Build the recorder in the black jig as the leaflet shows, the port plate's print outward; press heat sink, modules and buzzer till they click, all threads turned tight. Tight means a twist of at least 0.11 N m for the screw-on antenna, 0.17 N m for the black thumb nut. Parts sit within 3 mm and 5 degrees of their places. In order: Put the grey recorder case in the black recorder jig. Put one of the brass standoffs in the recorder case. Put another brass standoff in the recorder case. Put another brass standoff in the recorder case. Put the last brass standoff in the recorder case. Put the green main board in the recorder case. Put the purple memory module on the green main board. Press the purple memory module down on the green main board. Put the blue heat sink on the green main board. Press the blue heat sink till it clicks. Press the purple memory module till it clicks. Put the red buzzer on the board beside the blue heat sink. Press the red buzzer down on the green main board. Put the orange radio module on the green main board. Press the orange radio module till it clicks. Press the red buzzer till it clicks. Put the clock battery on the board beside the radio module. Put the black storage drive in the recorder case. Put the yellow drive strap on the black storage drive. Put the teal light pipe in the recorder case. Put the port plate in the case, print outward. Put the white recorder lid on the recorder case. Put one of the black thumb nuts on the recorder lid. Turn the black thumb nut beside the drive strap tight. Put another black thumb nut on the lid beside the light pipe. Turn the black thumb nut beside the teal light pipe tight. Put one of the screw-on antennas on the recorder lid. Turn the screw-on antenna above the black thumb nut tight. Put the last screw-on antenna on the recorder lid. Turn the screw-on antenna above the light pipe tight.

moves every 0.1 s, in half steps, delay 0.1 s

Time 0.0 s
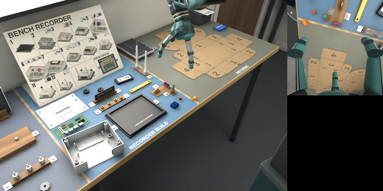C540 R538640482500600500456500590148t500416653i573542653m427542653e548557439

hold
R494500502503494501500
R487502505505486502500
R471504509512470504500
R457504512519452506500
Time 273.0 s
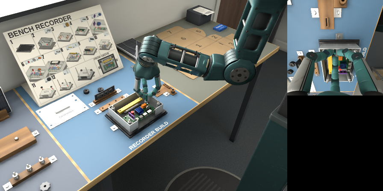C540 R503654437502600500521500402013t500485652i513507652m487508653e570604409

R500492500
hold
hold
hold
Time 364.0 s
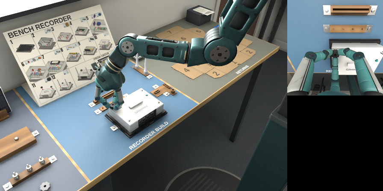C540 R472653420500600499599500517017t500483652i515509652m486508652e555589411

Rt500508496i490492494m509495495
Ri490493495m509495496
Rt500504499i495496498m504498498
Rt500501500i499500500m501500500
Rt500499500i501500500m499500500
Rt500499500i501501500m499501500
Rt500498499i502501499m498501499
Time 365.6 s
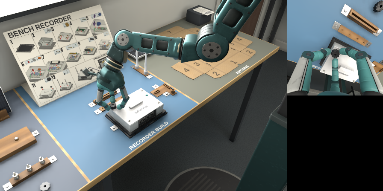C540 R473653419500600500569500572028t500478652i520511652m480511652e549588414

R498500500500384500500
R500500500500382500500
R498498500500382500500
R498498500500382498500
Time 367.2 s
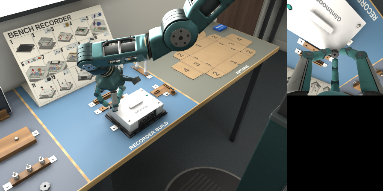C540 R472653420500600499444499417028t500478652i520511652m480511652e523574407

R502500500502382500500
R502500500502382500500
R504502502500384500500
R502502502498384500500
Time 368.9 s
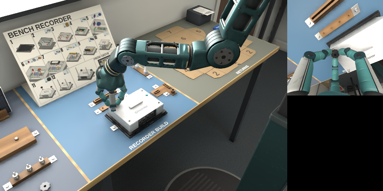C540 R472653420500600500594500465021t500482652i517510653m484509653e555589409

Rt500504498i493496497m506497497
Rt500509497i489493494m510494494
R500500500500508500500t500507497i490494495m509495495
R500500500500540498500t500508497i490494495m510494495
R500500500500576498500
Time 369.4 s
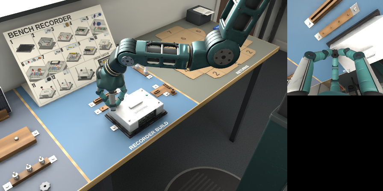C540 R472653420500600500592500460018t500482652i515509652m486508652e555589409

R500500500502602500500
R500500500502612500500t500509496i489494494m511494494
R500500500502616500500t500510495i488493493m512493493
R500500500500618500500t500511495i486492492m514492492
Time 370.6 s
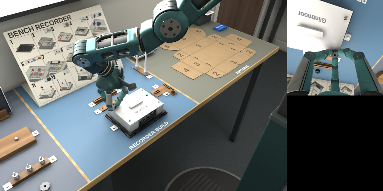C540 R472653420500600500407500464017t500482652i515508652m486508652e517569410

R502500498500618500500
R502500498500618500500
R502500498500618500500
R502500498498616500500
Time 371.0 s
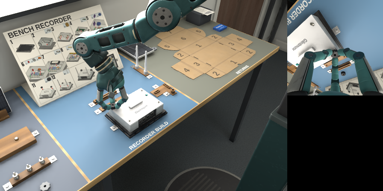C540 R472653420501600501411500545017t500483652i515509652m486508652e514565417

R502500498500618502500
R502500498500618502500
R502500498500618502500
R502500498500618502500
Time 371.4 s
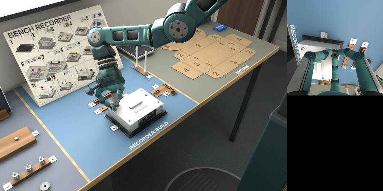C540 R472653420501600500472500596017t500483652i515509652m486508652e526575420

R502500498502616502500
R502500498502618502500
R500500498502618502500
R500500498502618502500t500512495i487493494m513492493
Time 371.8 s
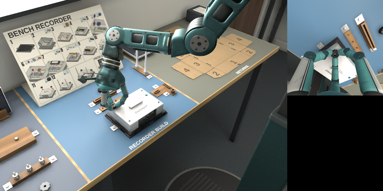C540 R473653420502600500552499586017t500483652i515509652m486508652e542584417

R500500498502614504500
R500500498504608504500
R500500500504586504500
R500500500502546502500
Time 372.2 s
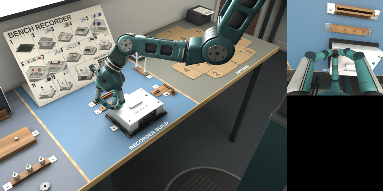C540 R473653420501600499597499525017t500483652i515509652m486508652e553589412

R500500500
hold
hold
Rt500507497i492496496m507495496
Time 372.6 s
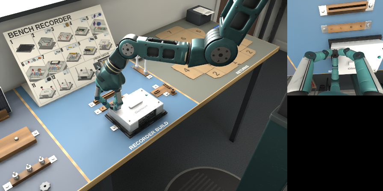C540 R473653420501600499599499513017t500483652i515509652m486508652e554589411

Rt500501500i499500500m501500500
Rt500499500i501500500m499500500
Rt500498500i501501500m499501500
Rt500498500i501501500m499501500
Rt500498500i502501500m498501500
Rt500498500
Ri502501500m497502500
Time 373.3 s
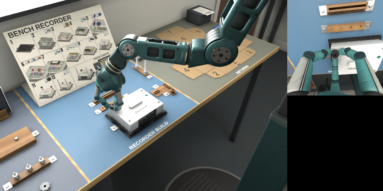C540 R473653420501600500599499513024t500479652i518510653m484510652e555589411

hold
Rt500499500
R500500500500482500500
R500500500500446500500
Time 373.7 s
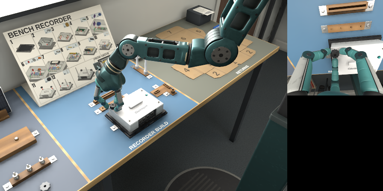C540 R473653420501600500599499514028t500478652i519511653m481511652e555589411

R500500500500412500500
R498498500500392500500
R498500502498386500500
R498500502498384500500
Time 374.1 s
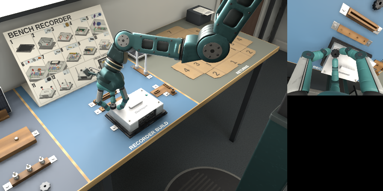C540 R473653419501600501572499569028t500477652i520511653m481511652e550588414

R498500502498382500500
R498498500498382500500
R500498500498382498500
R500500500500382498500
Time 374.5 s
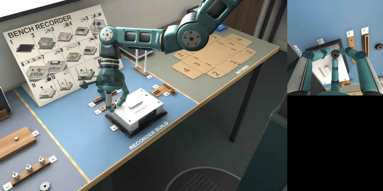C540 R473653420500600500499500600028t500477652i520511653m481511652e536581419

R500500500500382500500
R500498498500384500500
R500498498500384498500
R498498498500384498500
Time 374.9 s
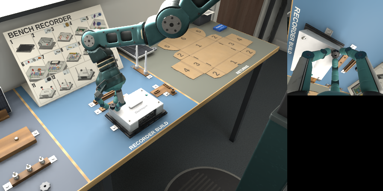C540 R473653420500600500425500567028t500477652i520511653m481511652e521571420

R500498498498382498500
R502500498498382500500
R502500500500382500500
R502500500500382500500
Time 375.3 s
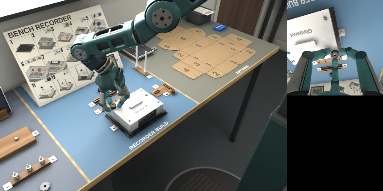C540 R472653420500600500401500490028t500477652i520511653m481511652e513565414

R500500500500382500500
R502500500500384500500
R502500500500384500500
R502500500500382500500
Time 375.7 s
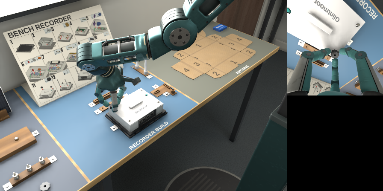C540 R472653420500600499440500420028t500477652i520511653m481511652e523574407

R502500500500382500500
R502500500500384500500
R502502500500384500500
R502502500500384500500
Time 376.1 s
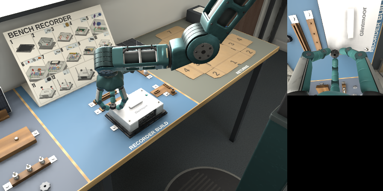C540 R472653420501600500519499402028t500477652i520511653m481511652e538583406

R502500500500384502500
R500500502498388502500
R500500502498398502500
R498500502500430502500
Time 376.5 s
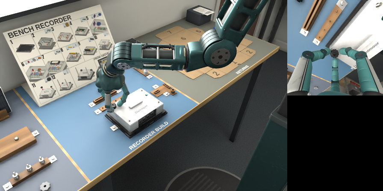C540 R473653419501600500583499445028t500477652i520511653m481511652e552588408

R498500502502468502500
hold
hold
Rt500502500i498499500m501499500
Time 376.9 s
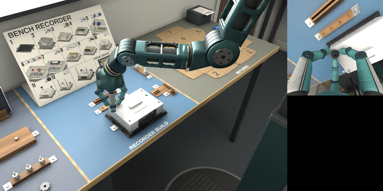C540 R472653420500600501594500465028t500477652i520511653m481511652e554589409

R502500500t500505500i495497500m504498500
Rt500505500
Rt500505500i495497500m504498500
Rt500500499i499500500m504498500
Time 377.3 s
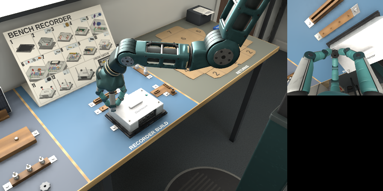C540 R472653420500600501594500465021t500481653i516509653m484509653e555589409

Rt500503499i496497498m503498499
Rt500513494i484491491m514492492
R500500500t500519491i477487486m520488487
R500500500500504500500t500519490i477486485m521488486
R502500498498532498500t500518491
R502500498500570498500t500516492i479488487m520489488
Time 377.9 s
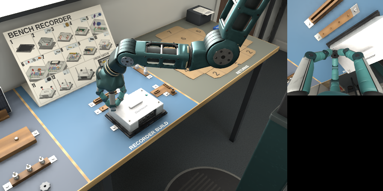C540 R472653420500600500592500462017t500483652i514508652m486508652e555589409

R502500498500600498500t500518491i478487486m521488486
R502500498502612500500t500520490i476486484m524486484
R502500498502614500500t500522488i473484481m526485481
R500500498502614500500t500523487i472484479m527484480
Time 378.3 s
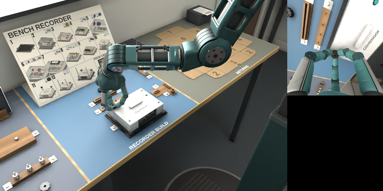C540 R473653420501600500548499412017t500483652i514508652m486508652e548587407

R500500498500616500500i472484480
R500498498500616498500
R500498498500616498500
R500500498502616498500
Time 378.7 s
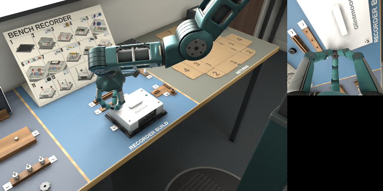C540 R473653420500600499470499405016t500483652i514508652m486508652e533581406

R500498498502614498500
R500498500500614498500
R500500500500614498500
R502498500500614500500t500519490i476486484m524486484
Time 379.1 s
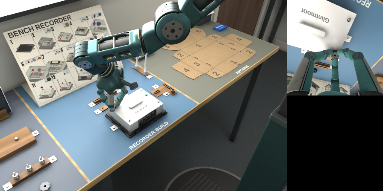C540 R472654420500600500411500455016t500483652i514508652m486508652e518570409

R502498500500616500500t500516492i480489487m520488487
R502500500500614500500m520488487
R502500500500614498500m520488487
R502500500500614500500m520488487
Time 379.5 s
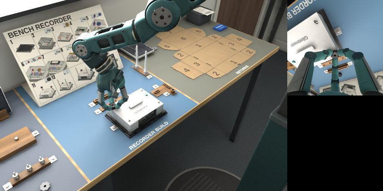C540 R472654420500600500406500534017t500483652i514508652m485509652e513565416

R502500500500614500500t500518491i477487485m523486484
R502500500500614500500t500520489i475485482m526485482
R504500500498614500500t500522488i472484480m528483480
R504500498500614500500
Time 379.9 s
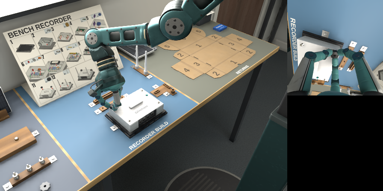C540 R472653420501600500458500591016t500483652i513508652m486508652e523573420

R504500496500588500500i473485481m527484480
R501500494500546502500m526484481
R502502496500514502500
R500502496
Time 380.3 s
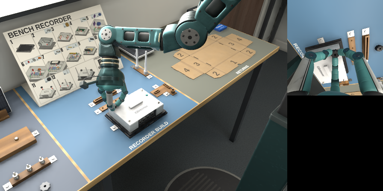C540 R473653420501600499506501600016t500483652i515509652m487508651e535581420

hold
Rt500520489i472484481m524485483
Rt500510495i485491492m512492493
Rt500499500i499500500m500500501
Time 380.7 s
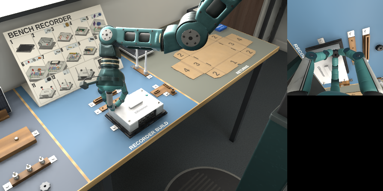C540 R473653420501600499506501600016t500484652i516509653m487508651e535581419

Ri501500500m499500500
Rt500498500i501500500m499501500
Rt500498500i501500500m499501499
Rt500497500i502501500m498501499
Rt500497500i503502500m498501499
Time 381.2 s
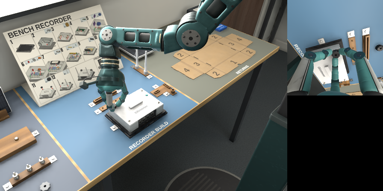C540 R473653419500600500507500600022t500481652i518510653m484509652e535581419

hold
Ri503502500
Ri501501500
R498498502500474500500t500499500m499501501
R498498502500432500500i499499500m498501501
R498498502500400500500
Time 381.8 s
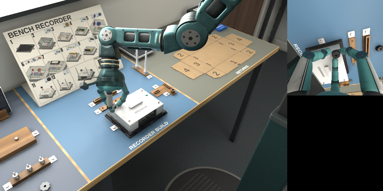C540 R473654419500600500501500600027t500478652i521512653m482510651e534581419

R500500500500390500500
R500498498498388500500
R500498498498388498500
R500498498500388500500t500499500
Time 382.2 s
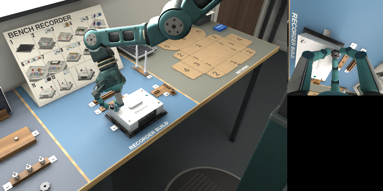C540 R473654420500600500433500575028t500478652i520512653m481511652e521571420

R500498498500390500500
R502500498500390500500
R500498500500390500500
R502500500500388500500
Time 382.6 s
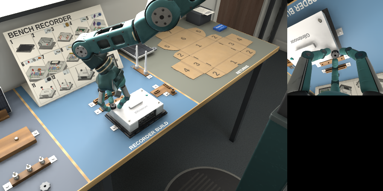C540 R472653420500600499400500506029t500477652i520511653m481511652e513564415

R500500500500390500500
R502500500500388500500
R502500500500388500500
R502500500500388500500
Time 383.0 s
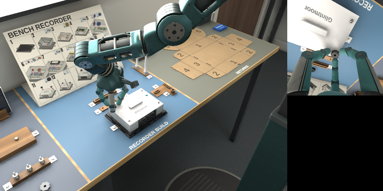C540 R472653420500600499425500434029t500477652i520511653m481511652e521573408

R500500500500390500500
R502500500500390502500
R502502500500390502500
R502500500500418500500
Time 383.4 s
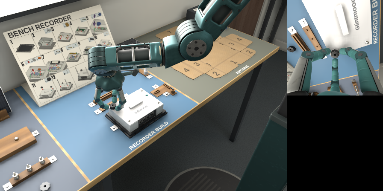C540 R472653419501600499494499400029t500477652i520511653m481511652e536582406

R502500500500460500500
R500500500
hold
R498500500500500500500
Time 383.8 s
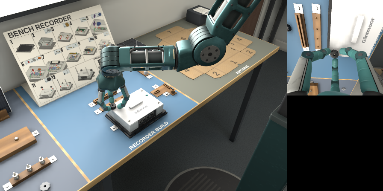C540 R473653420501600500531499405029t500477652i520511653m481511652e543586406

R500498500
R502492500
R502488500
R500484500
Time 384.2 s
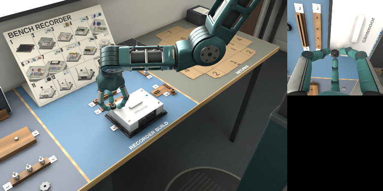C540 R473653419501600500531499405029t500477652i520511653m481511652e543586406

R500482500
R500484500
R500490500
hold
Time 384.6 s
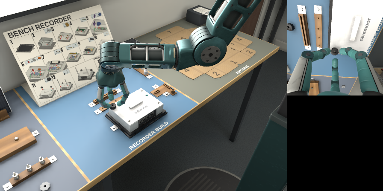C540 R473649419501600500531499405029t500477652i520511653m481511652e544586406

hold
hold
Rt500498500i502501499m497502500
hold
Ri502501500
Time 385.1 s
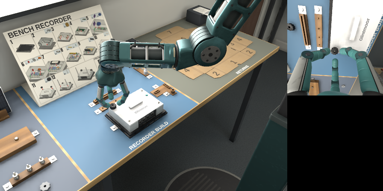C540 R473649419501600500531499405031t500476652i520512652m479512652e544586406

hold
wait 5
R497502510500496500500m501500500
R490504523500490500500
R482510544500480500500
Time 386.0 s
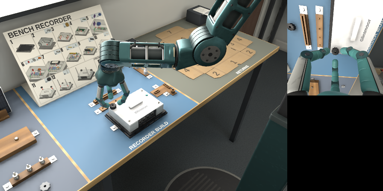C540 R472649421501600500533499406034t500475652i522513652m478513652e543586406

R473514560500470500500
R464518579500462500500
R457520590500458502500
R458522594500456502500
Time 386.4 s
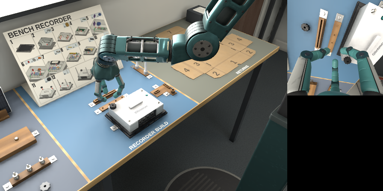C540 R466652434501600500553499415034t500475652i522513652m478513652e540584411

R458520592500454502500
R461518586500458502500
R466516573500464502500
R476512552500474502500
